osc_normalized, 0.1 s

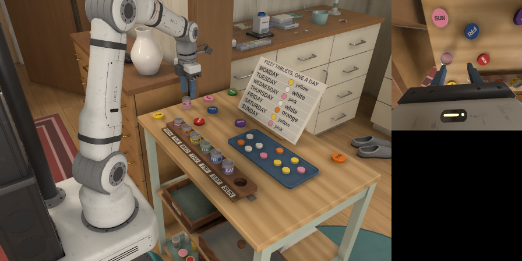R 480 233 84, 0 -1 -100, 0 -100 1, 51. Base. Camera -87 -713 627, 45 71 -54, 84 -54 -2

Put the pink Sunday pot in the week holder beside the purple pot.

[0.011, 0.042, -0.021, 0.000, 0.000, 0.000, 0.07, 0.000, 0.000, 0.000]
